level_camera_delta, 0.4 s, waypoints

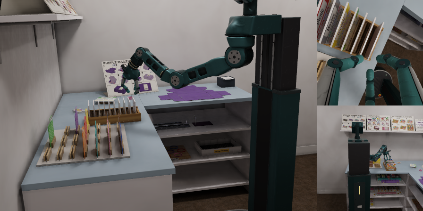R -165 415 1919, 0 94 34, 100 -3 9, 34, tips 0 -26 152, 22 12 152, -22 13 152. Base. Camera 603, -1 26 97, 100 4 0

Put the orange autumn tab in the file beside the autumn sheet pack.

R495508360500544504501t500500500i500500500m500500500 B501500500
